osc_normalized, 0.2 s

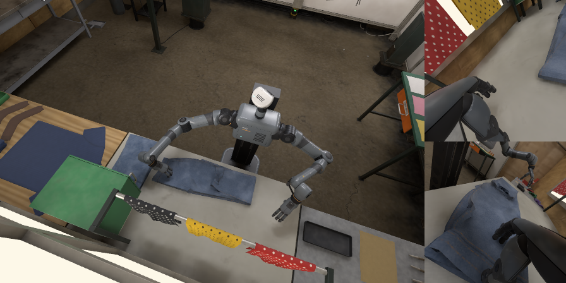R 488 -534 840, 0 1 -100, 1 100 1, 66, tips 17 7 123, 27 88 124, 6 90 124, -16 86 121. L 530 294 939, -1 -1 -100, -90 43 1, 96, tips 17 13 122, 29 -106 123, 6 -107 125, -18 -108 121. Base. Camera 983 -88 2290, -50 -12 -86, -30 95 5

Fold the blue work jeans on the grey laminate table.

[-0.003, 0.005, -0.004, 0.000, 0.000, 0.000, 0.04, -0.001, 0.042, 0.000, -0.002, -0.026, 0.000, 0.000, -0.023, 0.000, -0.003, -0.018, 0.000, 0.000, 0.000, 0.000, 0.000, 0.000, 0.000, -1.00, 0.000, 0.000, 0.000, 0.000, 0.000, 0.000, 0.000, 0.000, 0.000, 0.000, 0.000, 0.000, 0.000, 0.000, 0.000]
